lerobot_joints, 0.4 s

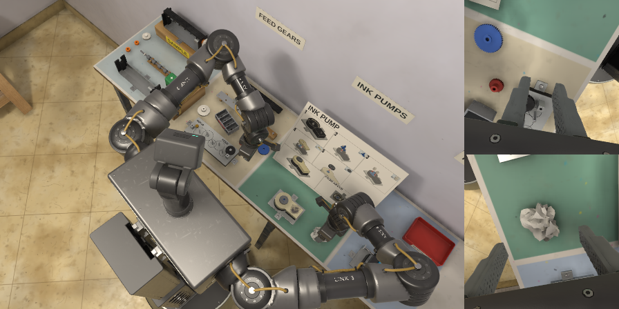R joints 101 41 -122 121 -64 -5 -111, 435 -287 97, 0 1 -100, 99 14 0, 85. L joints 100 13 -112 120 -68 -2 -57, 410 98 123, 0 0 -100, -96 -29 0, 27. Torso joints 807. Base. Camera -26 -244 1385, 28 28 -92, 76 -65 3
{"right_j1.pos": 101.1, "right_j2.pos": 41.0, "right_j3.pos": -122.0, "right_j4.pos": 121.1, "right_j5.pos": -64.2, "right_j6.pos": -5.2, "right_j7.pos": -111.4, "right_grip.pos": 78, "left_j1.pos": 99.6, "left_j2.pos": 12.5, "left_j3.pos": -111.6, "left_j4.pos": 120.3, "left_j5.pos": -68.4, "left_j6.pos": -1.6, "left_j7.pos": -57.4, "left_grip.pos": 25, "t1.pos": 807.4, "forward.pos": 0.0, "left.pos": 0.0, "turn_left.pos": 0.0}

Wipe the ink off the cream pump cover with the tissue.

{"right_j1.pos": 94.6, "right_j2.pos": 40.7, "right_j3.pos": -123.1, "right_j4.pos": 117.5, "right_j5.pos": -61.0, "right_j6.pos": -10.3, "right_j7.pos": -114.8, "right_grip.pos": 68, "left_j1.pos": 99.6, "left_j2.pos": 12.6, "left_j3.pos": -111.6, "left_j4.pos": 120.4, "left_j5.pos": -68.4, "left_j6.pos": -1.6, "left_j7.pos": -57.4, "left_grip.pos": 25, "t1.pos": 807.4, "forward.pos": -0.1, "left.pos": 0.0, "turn_left.pos": 0.0}
